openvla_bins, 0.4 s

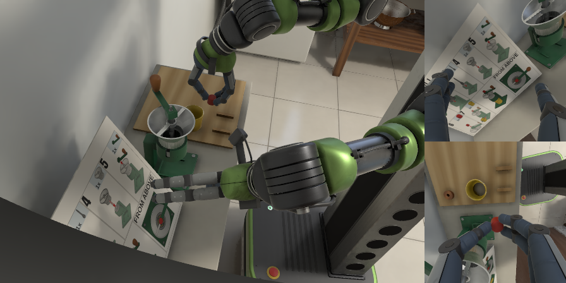R -3 -108 877, -7 64 77, 98 17 -4, 11, tips 0 -14 144, 12 14 146, -12 15 146. L -41 82 651, -82 16 55, 56 5 83, 126, tips 0 75 145, 12 -74 147, -12 -74 147. Base. Camera 782, 7 -64 -77

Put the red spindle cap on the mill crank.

92 129 65 132 95 88 0 128 128 128 128 128 128 128 128 128 128 128 128 128 128 128 255 128 128 128 128 128 128 128 128 128 128 128 128
